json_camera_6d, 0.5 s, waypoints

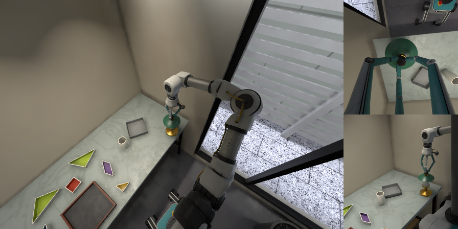R 4 13 929, 0 58 81, -95 26 -19, 19, tips 0 -13 198, 11 14 198, -18 2 198. Base. Camera 976, 0 -58 -81
{"arm": {"position": [0.004, 0.013, 0.929], "rotation": [0.322, 0.771, -0.549, -0.947, 0.261, -0.188], "gripper": 0.019, "thumb": [0.000, -0.013, 0.198], "index": [0.011, 0.014, 0.198], "middle": [-0.018, 0.002, 0.198]}, "base": [0.000, 0.000, 0.000]}

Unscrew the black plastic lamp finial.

{"arm": {"position": [0.004, 0.015, 0.934], "rotation": [0.610, 0.639, -0.469, -0.792, 0.496, -0.356], "gripper": 0.039, "thumb": [0.000, 0.018, 0.185], "index": [-0.018, -0.024, 0.177], "middle": [0.029, -0.003, 0.178]}, "base": [0.000, 0.000, 0.000]}
